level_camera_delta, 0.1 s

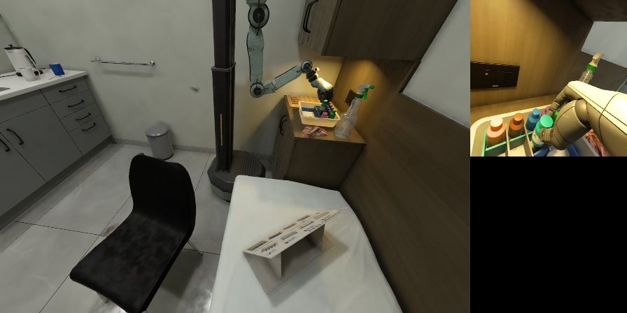R 633 420 1178, 34 94 6, 56 -15 -82, 13, tips 19 34 149, 20 78 150, 8 54 76, -13 52 68. Base. Camera 1375, 2 62 78, 100 -3 0

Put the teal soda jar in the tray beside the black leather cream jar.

R500519500500500501487t502516496i502486496m500500500r500500500 B500500500
